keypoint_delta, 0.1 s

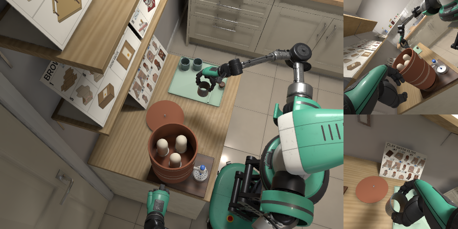R 159 1291 782, -16 97 -20, -77 0 63, 51, tips 15 12 124, 24 79 125, 6 79 125, -10 42 56, -22 42 51. L -45 1168 208, -11 95 29, -24 26 -94, 24, tips 15 -27 124, 23 -67 125, 6 -66 125, -10 -40 66, -22 -40 59. Base. Camera 1556, 0 90 43, 100 0 0

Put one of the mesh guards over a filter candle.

R475470459486500508512500494t501514498i499493499m500492499r500499501l501499500 L500500500501499504499501495t500499500i500500500m500500500r500500500l501500499 B500500500
